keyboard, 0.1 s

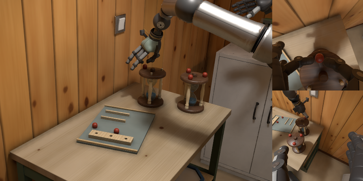R 493 288 1579, -83 55 13, 6 -15 99, 126, tips 0 -75 145, 23 74 147, 0 74 147, -23 74 147. L 64 527 1525, -26 92 28, 82 6 56, 18, tips 0 21 129, 23 -78 145, 0 -15 131, -23 -78 145. Base. Camera 1558, 2 40 91, 100 -5 0

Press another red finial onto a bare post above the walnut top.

R> d1 L> a3 r7 s11 q3 z14 thumb 0 3 0 index 0 -7 -4 middle 0 -4 -1 ring 0 -9 -5
